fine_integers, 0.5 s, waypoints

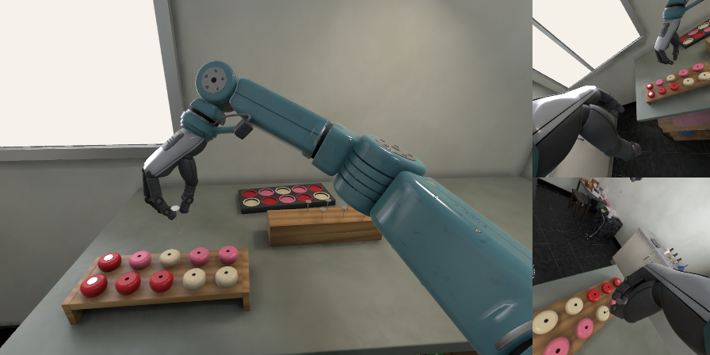R 614 -132 184, 0 -1 -100, 9 100 -1, 7, tips 15 36 124, 24 58 125, 6 57 125. L 423 115 328, 0 0 -100, -100 0 0, 66, tips 15 -7 124, 21 -87 126, 4 -87 125. Base. Head -34 24. Camera 207 -51 417, 76 -50 -41, -55 -83 0
61362,-13156,18366,1483,31360,-114,659,1524,3580,12420,2389,5761,12526,642,5717,12520,42308,11525,32765,-22213,22208,5,6565,1509,-654,12447,2098,-8704,12563,424,-8734,12533,0,0,0,-5869,4258

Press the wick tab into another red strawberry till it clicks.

62040,-3650,15762,-1557,31370,-71,664,1540,3566,12422,2388,5789,12527,644,5709,12522,42310,11534,32734,-22216,22215,0,6566,1441,-620,12448,2100,-8664,12562,421,-8782,12533,-7,-1,-3,-5863,4261
